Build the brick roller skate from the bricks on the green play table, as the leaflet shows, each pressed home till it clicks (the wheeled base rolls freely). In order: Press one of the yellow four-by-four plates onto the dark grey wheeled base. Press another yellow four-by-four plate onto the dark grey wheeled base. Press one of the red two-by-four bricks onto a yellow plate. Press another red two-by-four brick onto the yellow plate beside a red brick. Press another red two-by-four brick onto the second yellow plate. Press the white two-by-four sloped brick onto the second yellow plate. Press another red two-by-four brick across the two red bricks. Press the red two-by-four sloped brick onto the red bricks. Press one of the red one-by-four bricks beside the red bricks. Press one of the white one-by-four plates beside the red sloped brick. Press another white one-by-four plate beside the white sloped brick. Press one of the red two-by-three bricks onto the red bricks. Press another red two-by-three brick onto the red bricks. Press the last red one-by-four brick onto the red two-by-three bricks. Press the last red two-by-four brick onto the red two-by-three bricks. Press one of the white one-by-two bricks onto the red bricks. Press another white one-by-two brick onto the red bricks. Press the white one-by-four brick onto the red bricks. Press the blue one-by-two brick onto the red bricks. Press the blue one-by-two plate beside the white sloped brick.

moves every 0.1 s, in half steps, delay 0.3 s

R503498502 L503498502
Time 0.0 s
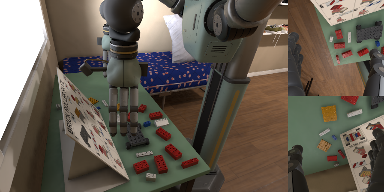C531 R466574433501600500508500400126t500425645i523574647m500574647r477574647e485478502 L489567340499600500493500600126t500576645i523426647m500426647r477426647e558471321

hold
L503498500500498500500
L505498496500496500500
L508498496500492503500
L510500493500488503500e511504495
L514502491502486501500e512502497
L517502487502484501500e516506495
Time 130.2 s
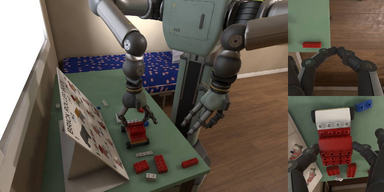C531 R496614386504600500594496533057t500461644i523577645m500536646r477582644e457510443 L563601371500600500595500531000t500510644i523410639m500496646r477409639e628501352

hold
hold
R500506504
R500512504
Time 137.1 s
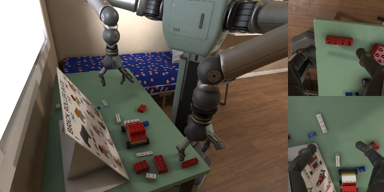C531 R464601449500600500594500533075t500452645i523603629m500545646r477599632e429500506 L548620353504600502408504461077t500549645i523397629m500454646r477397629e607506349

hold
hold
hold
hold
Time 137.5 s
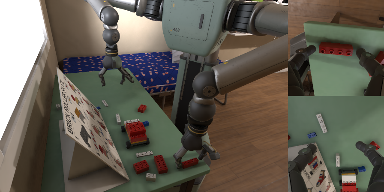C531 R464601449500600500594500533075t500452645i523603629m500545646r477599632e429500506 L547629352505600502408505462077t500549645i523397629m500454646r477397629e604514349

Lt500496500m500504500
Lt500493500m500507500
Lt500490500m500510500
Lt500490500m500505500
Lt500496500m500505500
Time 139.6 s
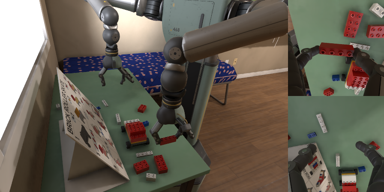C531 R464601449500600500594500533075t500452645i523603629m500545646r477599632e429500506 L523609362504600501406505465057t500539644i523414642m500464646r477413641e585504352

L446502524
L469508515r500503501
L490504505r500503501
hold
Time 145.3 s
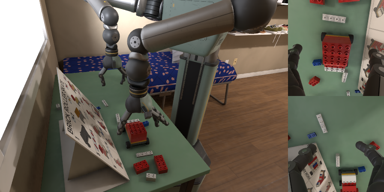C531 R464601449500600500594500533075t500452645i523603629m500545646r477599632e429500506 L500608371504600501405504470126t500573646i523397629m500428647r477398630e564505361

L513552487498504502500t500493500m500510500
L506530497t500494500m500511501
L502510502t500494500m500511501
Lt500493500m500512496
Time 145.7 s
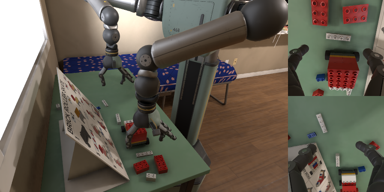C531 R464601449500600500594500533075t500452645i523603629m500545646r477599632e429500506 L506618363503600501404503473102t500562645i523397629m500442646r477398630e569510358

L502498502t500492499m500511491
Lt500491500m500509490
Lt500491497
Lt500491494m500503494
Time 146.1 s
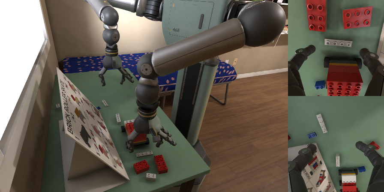C531 R464601449500600500594500533075t500452645i523603629m500545646r477599632e429500506 L507622362503600500403503474082t500555645i523397629m500455646r477398630e569513358

Lt500491491
Lt500495494
Lt500495493
Lt500497495
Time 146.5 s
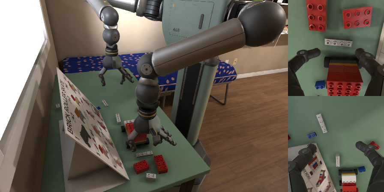C531 R464601449500600500594500533075t500452645i523603629m500545646r477599632e429500506 L507622362503600500403503474062t500545643i523397629m500465636r477398630e569513358

Lt500497497m500501500
Lt500498502i500502502m500508498r500502502
L500506500t500501500i500499500m500501500r500499499
L496522498502502500500t500500498m500498500
L494534499m500496501r500499499
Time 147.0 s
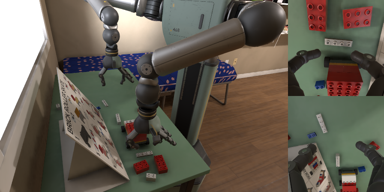C531 R464601449500600500594500533075t500452645i523603629m500545646r477599632e429500506 L507622362503600500403503474052t500536633i523397629m500466633r477398630e569513358

L496538498
L500536498
L502528500
L502520502
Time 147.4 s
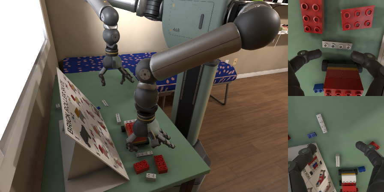C531 R464601449500600500594500533075t500452645i523603629m500545646r477599632e429500506 L506627362503600502403503475050t500535632i523398629m500467633r477398629e567516359

hold
Lt500500501
Lm500501503
hold
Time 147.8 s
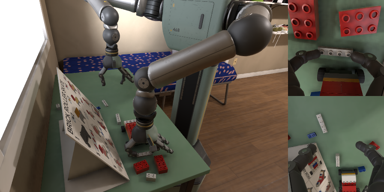C531 R464601449500600500594500533075t500452645i523603629m500545646r477599632e429500506 L505632362503600501403503475052t500536631i523398630m500465631r477397629e565519360

L504510502t500496499i500501500m500508499r500501501
Lt500495499i500502501r500504503
Li500502502r500505504
Lm500508499r500505504
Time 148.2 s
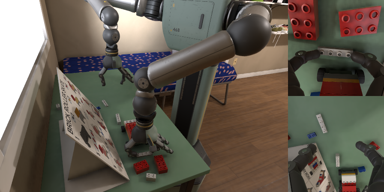C531 R464601449500600500594500533075t500452645i523603629m500545646r477599632e429500506 L505632362503600501403503475053t500536631i523398630m500465631r477397629e565520360

Li500499499r500504503
hold
hold
L504506502i500502501r500501501
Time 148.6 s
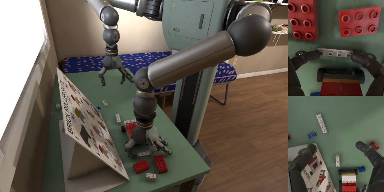C531 R464601449500600500594500533075t500452645i523603629m500545646r477599632e429500506 L505632362503600501403503475052t500535630i523402633m500465630r477402633e565520360

L504502502
L504500502i500503502r500501501
L504498502
L504496502
L502488502
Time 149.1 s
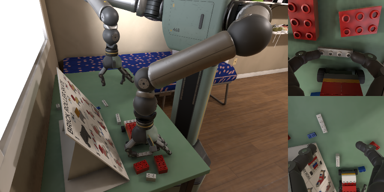C531 R464601449500600500594500533075t500452645i523603629m500545646r477599632e429500506 L505632362503600501403503475052t500536631i523404634m500466630r477405635e565520360

L502472502
L502450500
L502428500500498500500t500494498i500502502m500509498r500502501
L500414502500496500500
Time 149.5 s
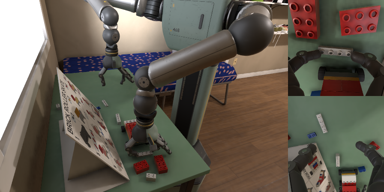C531 R464601449500600500594500533075t500452645i523603629m500545646r477599632e429500506 L505631362503600501403503475051t500536631i523405635m500467631r477405636e566519360

L499408510500496500500t500492497i500504503m500511497r500503502e510440499
L491416527500496500500i500503502m500512497r500503502e497452506
L477442555500496500500e479470514
L470472576500496500500t500491497i500502501m500514496r500503502
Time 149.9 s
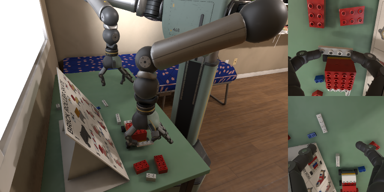C531 R464601449500600500594500533075t500452645i523603629m500545646r477599632e429500506 L505615362502600501404503473051t500535631i523406637m500467631r477408637e569510358

L466492582500496500500i500503502m500515495r500504502
L469508572500496500500
L483526548t500489496i500504502m500516494r500504502
L493530525502498500500
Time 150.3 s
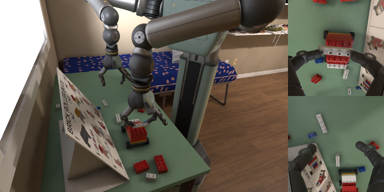C531 R464601449500600500594500533075t500452645i523603629m500545646r477599632e429500506 L500604375502600501405502470051t500535631i523410639m500467632r477410639e566502360

L499516508t500488496i500504502m500518494r500503502
L502504502i500504502m500519493r500503502
Lt500487495i500504502m500520492r500504502
Lt500486495i500504502r500504502
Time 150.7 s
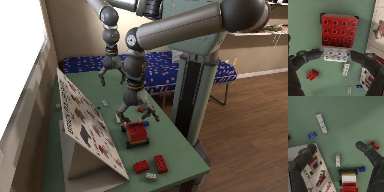C531 R464601449500600500594500533075t500452645i523603629m500545646r477599632e429500506 L495609384503600502405503468051t500535631i523414641m500467632r477415641e559506364

Li500504502m500521492
L500502496r500503502
L500506496
L502506498500502502500
L502504500t500485494i500502501r500502501
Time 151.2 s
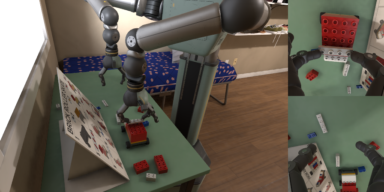C531 R464601449500600500594500533075t500452645i523603629m500545646r477599632e429500506 L496609384502600502405503468051t500535631i523419643m500467632r477419643e558507364

hold
hold
hold
L502500502498498500500
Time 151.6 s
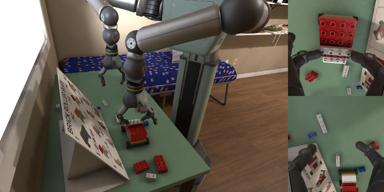C531 R464601449500600500594500533075t500452645i523603629m500545646r477599632e429500506 L495611383502600502405502469051t500535632i523421644m500467632r477421645e559508364

hold
L502502502
L502506500
hold
hold
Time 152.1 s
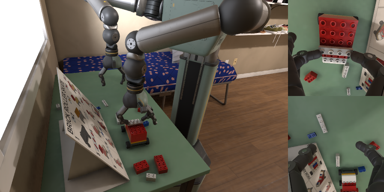C531 R464601449500600500594500533075t500452645i523603629m500545646r477599632e429500506 L495611383502600501405502468051t500535632i523422645m500467632r477422645e558508364

hold
L504508500
L504512500
L504516500
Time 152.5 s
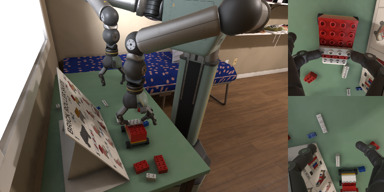C531 R464601449500600500594500533075t500452645i523603629m500545646r477599632e429500506 L495612383502600501405502468051t500535631i523422645m500467631r477422645e558508365

L504518500
L504516500
hold
hold
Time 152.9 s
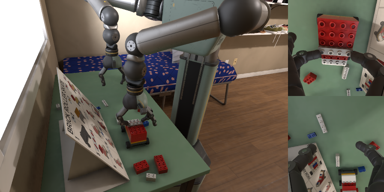C531 R464601449500600500594500533075t500452645i523603629m500545646r477599632e429500506 L495613383501600501405502468051t500535631i523422645m500466631r477422645e558509365

Rt500499500m500501501
Rt500494502m500507502
Rt500486502m500516502
Rt500478501m500523500
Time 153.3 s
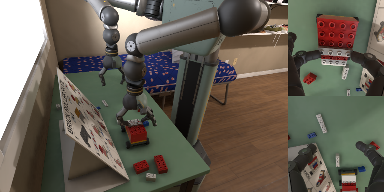C531 R464601449500600500594500533075t500452645i523603629m500546646r477599632e429500505 L495613383501600501405502468051t500535631i523422645m500466630r477422645e558509365

Rt500480499m500521498
Rt500487499m500513498
Rt500491498
hold
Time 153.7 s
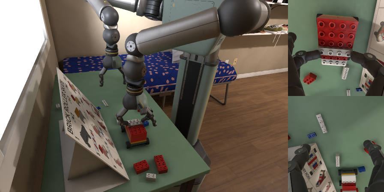C531 R464601449500600500594500533111t500436647i523603629m500565648r477599632e429500505 L495613383502600501405502468051t500535631i523422645m500466630r477422645e558509365

hold
R494504499500514500500t500502499m500497500 L504510500t500492498m500514497
R486512499500530500500t500506500m500493500 L502504500t500499500m500503500
R484514500500536500500t500509500m500490500 L502500500t500501501m500500501
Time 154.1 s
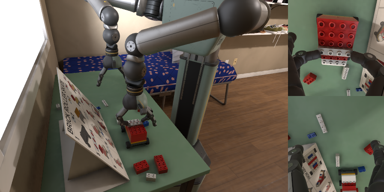C531 R464601449500600500594500533126t500425645i523603629m500574646r477599632e429500505 L495613383502600501405502468051t500535631i523422645m500466630r477422645e558509365

R484514500500536500500t500510500m500490500 L500496502m500499502
R484512502500536500500t500510500m500490500 L500492502m500499503
R484512502500538500500t500508500m500490500 L502490502t500501502m500498503
R486514501498538500500t500506500m500489500e499506506 L504490500t500502504m500497504
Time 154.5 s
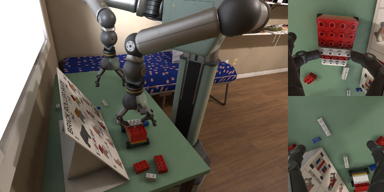C531 R461604449500600500599500512115t500432645i523603629m500565647r477599632e428502507 L495613383502600501405502468052t500535631i523422645m500466631r477422645e558509365

R486516499498536498500t500506499m500489500 L504486500t500502504i500489494m500498504r500489494
R486516499500536498500t500506499m500489498 L508470499i500484491r500486492
R488516499500536500500t500507499m500488493 L520458498t500501501i500484490r500483490
R488516501500536500500t500508499m500488489 L552460493i500486490m500501501r500487491
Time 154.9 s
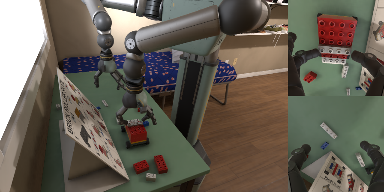C531 R457607449501600500599499484093t500441646i523603629m500552647r477599632e428504509 L495611383502600501405502468057t500537634i523422645m500462635r477422645e558508365

R490516501500536500500t500509499m500494493 L585472487498500502500i500490493m500501500r500490492
R492516499498536500500t500509496m500496493 L605486483i500493495
R494518499498536500500t500510493 L611494483r500493493e591488464
R494520501500536500500t500509490 L611496483i500499499
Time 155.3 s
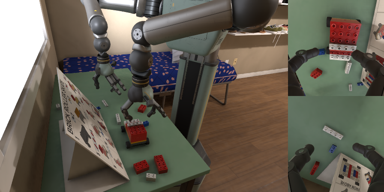C531 R453611449502600500590498457070t500449645i523603629m500537638r477599632e428506510 L502603382501600501405502468059t500539636i523403633m500462637r477403634e564503362

R494522503500536500500t500506493e499508494 L609496483
R496522502498536500500t500504494 L611496483r500496496
R498520500498534500500t500502496 L611496483500500500500i500498498r500496496
R502522500500532500500t500502502i500499501m500494499r500502498 L611496483i500497497
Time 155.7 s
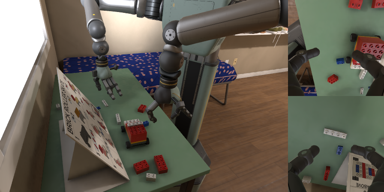C531 R452615448502600499575498434055t500461637i523603629m500534634r477600632e427510510 L526602378500600500405500468058t500539636i523398630m500463637r477401633e584501353

R502524500500530500500t500498503i500499500m500500499r500503497 L609496483r500496496
R502516500498518500500t500500501m500499499 L595498486e601502508
Rt500500497i500501499m500503500 L577498490500500500500e582502514
L544498495
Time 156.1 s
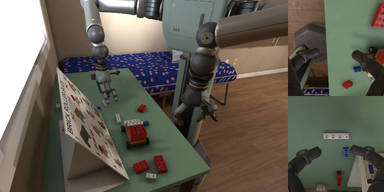C531 R451621448501600498556498417050t500464634i523602629m500532633r477599632e427512510 L550601374500600500405500468058t500538636i523400631m500463637r477402633e609501350

Ri500501500 Lr500496496
L500498500
hold
R502502502 Lr500494494
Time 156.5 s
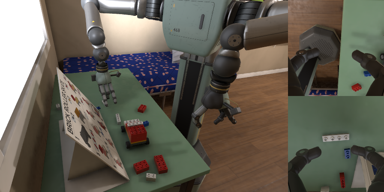C531 R451622448501600498552497414052t500464632i523603628m500534633r477599632e427514510 L563601372499600500405499468058t500539636i523400631m500463637r477402633e628502352

R504518504
R504534504 Lr500496496
R504542502e500514480 Lr500496496
R502542502
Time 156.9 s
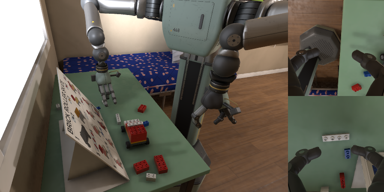C531 R451623448501600498552497415052t500464631i523603629m500534633r477599632e427514510 L563601372500600500405500468058t500539636i523400631m500463637r477402633e628502352

R500536502 Lr500496496
R502524502500500500500
R502512502m500500501
Rt500501501m500500502
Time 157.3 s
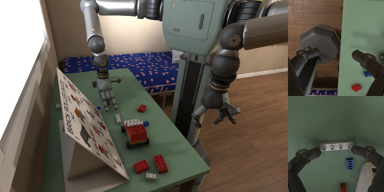C531 R452632449501600498552497414052t500464631i523603629m500534633r477599632e427517507 L563601372500600500405500468058t500539636i523400631m500463637r477402633e627501352

Rm500500503 Lr500496496
hold
Rt500504500m500495500
Rt500506499i500498502m500493498r500502498
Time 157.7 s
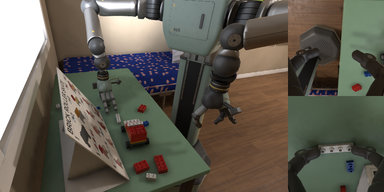C531 R452633449501600498552497415053t500463631i523603629m500534631r477599632e427518506 L563601372500600500405500468058t500539636i523400631m500463637r477402633e627501352

Ri500497503r500501499 Lr500496496
Ri500497503r500500499
Ri500497502r500501499
hold
Lr500496496
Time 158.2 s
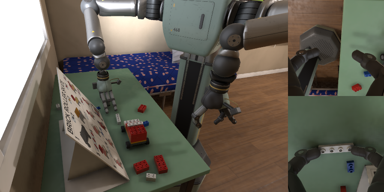C531 R452633449501600498552498415052t500463630i523601631m500533630r477597634e427518506 L563601372500600500405500468058t500539636i523400631m500463637r477402633e627502352

R502506504
R502504502
R502500502
R502498502
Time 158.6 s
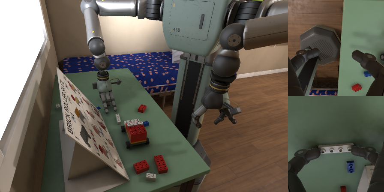C531 R452633449501600498552498415052t500463630i523594636m500533630r477596635e427518506 L563601372500600500405500468058t500539636i523400631m500463637r477403634e627501352

R502496502 Lr500496496
R502490502
R502474502500496500500
R500454502500492500500t500506499i500504497m500492499r500502498
R500432502500480500500i500503498m500491498r500501499 Lr500496497
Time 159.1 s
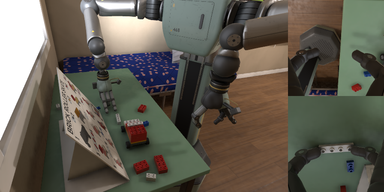C531 R452633449501600498552498415051t500464631i523594637m500533630r477596635e427518506 L563601372500600500405500468058t500539636i523400631m500463637r477403634e627501352

R502420500500470500500t500507498m500489497
R509418491500464500500e504456496
R518426480502464500500t500508497i500499501m500488496r500502499 Lr500496496
R532448460502464500500
